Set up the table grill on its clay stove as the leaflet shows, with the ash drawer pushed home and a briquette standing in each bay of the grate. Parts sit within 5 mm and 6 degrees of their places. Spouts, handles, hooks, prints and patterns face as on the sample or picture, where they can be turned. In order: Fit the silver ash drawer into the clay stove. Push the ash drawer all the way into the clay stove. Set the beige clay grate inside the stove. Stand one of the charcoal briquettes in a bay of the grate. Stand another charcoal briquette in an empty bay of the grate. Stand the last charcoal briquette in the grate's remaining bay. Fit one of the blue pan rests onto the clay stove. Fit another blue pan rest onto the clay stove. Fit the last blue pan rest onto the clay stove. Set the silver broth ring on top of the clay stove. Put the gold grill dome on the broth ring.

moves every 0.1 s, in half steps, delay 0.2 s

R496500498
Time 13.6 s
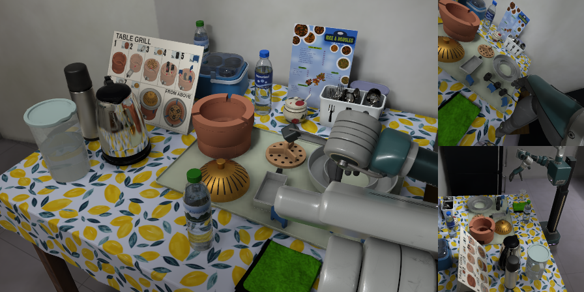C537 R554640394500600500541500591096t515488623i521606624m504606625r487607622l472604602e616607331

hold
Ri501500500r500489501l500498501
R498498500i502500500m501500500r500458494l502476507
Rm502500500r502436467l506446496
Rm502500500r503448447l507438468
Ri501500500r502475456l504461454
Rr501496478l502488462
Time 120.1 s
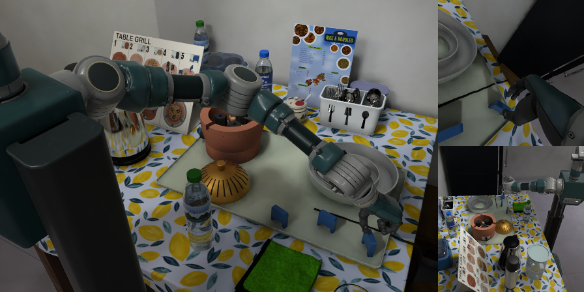C537 R587693409498600500600502504028t515526625i523568626m506568625r490540566l478539560e505617455

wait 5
R496498502
R496498504
R496498502
hold
hold
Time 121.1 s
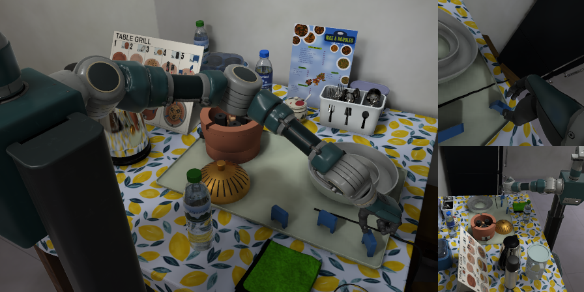C537 R587693410499600500600502504028t515526625i523568626m506568625r490540566l478539560e505616455

R494504499500500498500
R492512499
R490520499502500498500
R492526497t500504500i500496500m500497500
R494522499t500506500i500494500m500495500
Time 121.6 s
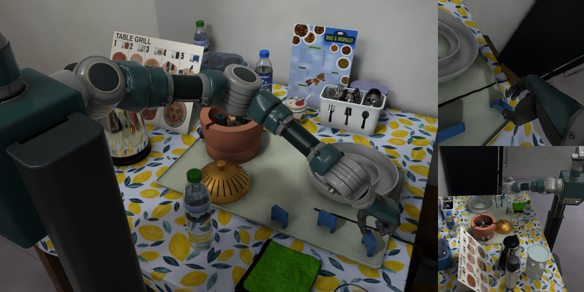C537 R587695410499600500600501504028t515526625i523568626m506568625r490540566l478539560e505617455

R496514500i500493500m500495500
R496506500t500505500i500493500m500494500
Rt500505500i500493500m500494500
Rt500505500i500493500m500494500
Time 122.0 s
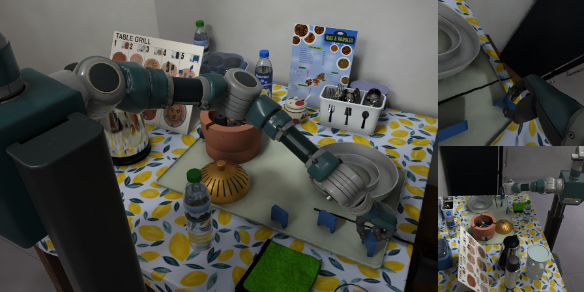C537 R586699409500600501600500504018t515530625i523563626m506564626r490540566l478539560e505619454

Rt500500499i500498499m500494500
Rt500505498i500495498m500498499
Rt501512496i499493497m500496497r500500498l500500498
Rt502519494i498491497m500495496r500500497l501500497
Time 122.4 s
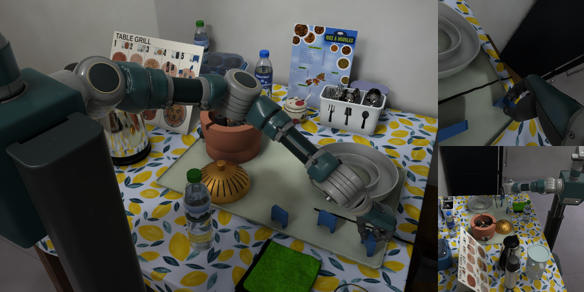C537 R586699409500600501600500504011t515532625i524558627m506559626r490540566l478539560e505619454

R496492500t502520494i498491497m499493497
R496482502m499493497r500500497l501501497
R489468513i498490496r500500497
R479456526500498500500m500492496l500500498
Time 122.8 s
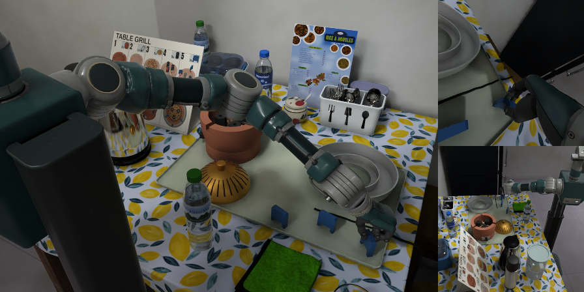C537 R586699409499600501600501504009t515534624i524557626m507559625r490540564l479539557e505619454

R467446549t503517494r500500497l500500498
R458442566500498500500
R448446581500498500500r500501497l500501498
R441454589500496500500
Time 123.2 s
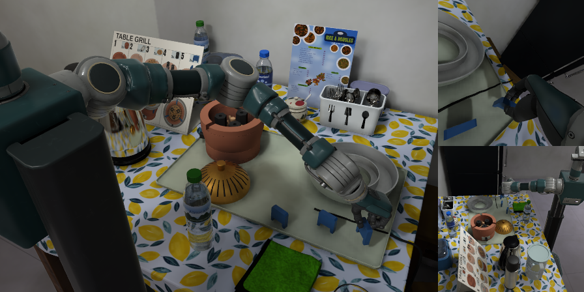C537 R582691415500600501600500505009t515534624i524557626m507559625r490540561l479540555e502612462

R439458593
R437460592r500501498l500501498
R437460592500496502500
R437462592
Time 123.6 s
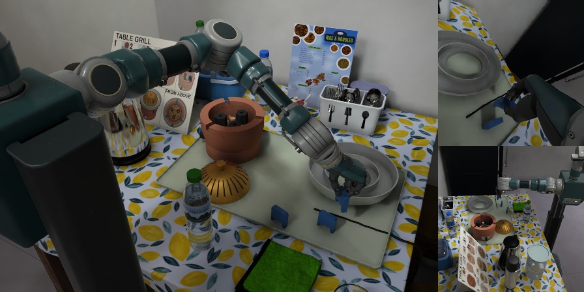C537 R571681434500600501600500506009t515534624i524557626m507559625r490541558l479541553e493594477

R437464592500496500500t503518494r499501499
R435466594
R435464594500498500500
R435464592
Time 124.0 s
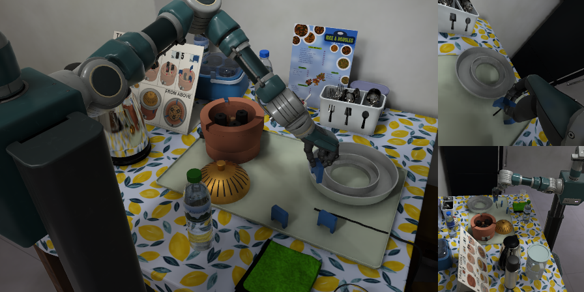C537 R558673454500600501600500509009t515534624i524557626m507559625r490542556l478542551e481573484

R435466592500496500500
R435466592
R437468592500496502500
R437468592
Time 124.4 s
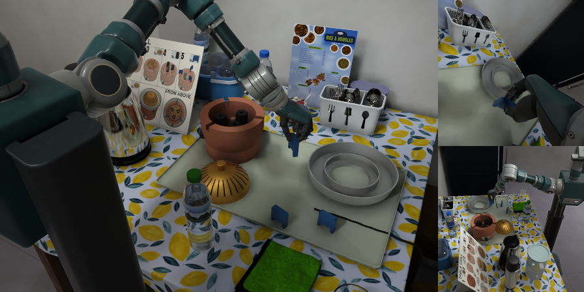C537 R544666475500600500599500510009t515534624i524557626m507559625r490542556l478542551e466558487

R435472594
R435474594502498500500
R435480592502496500500
R435484592
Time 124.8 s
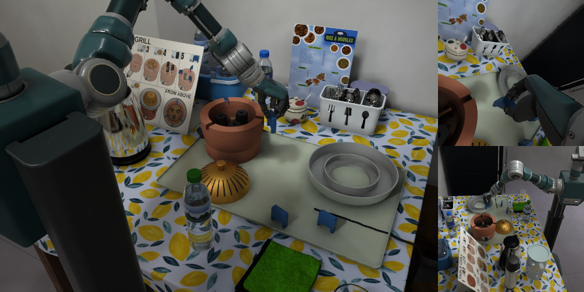C537 R531659496500600500599500512009t515534624i524557626m507559625r490542556l478542551e453548486

R433490594500498502500
R433494594500496502500
R435500592e477518514
R435504590502496500500e478526518
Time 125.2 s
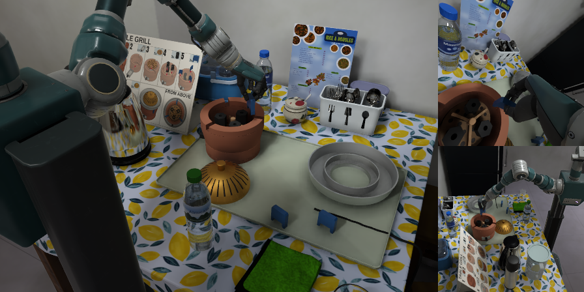C537 R516656517500600500599500514009t515534624i524557626m507559625r490542556l478542551e444545486

R440508581
R452510566
R468510545500498500500
R479510526
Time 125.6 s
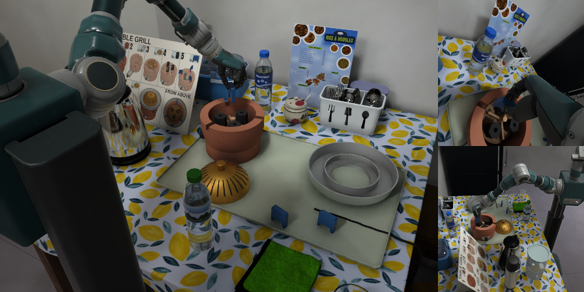C537 R502657537500600500599500517009t515534624i524557626m507559625r490542556l478542551e439549488

R491510511
R498512500
R500510496
R500506496
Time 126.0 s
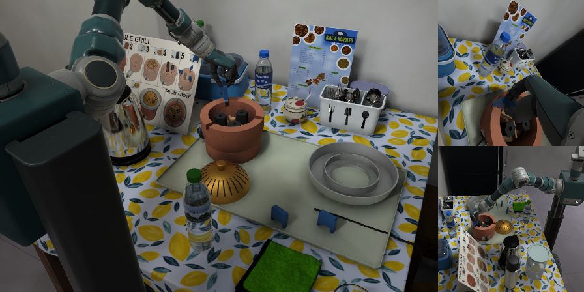C537 R497660544500600500598500518009t515534624i524557626m507559625r490542556l478542551e438553491

hold
hold
hold
hold
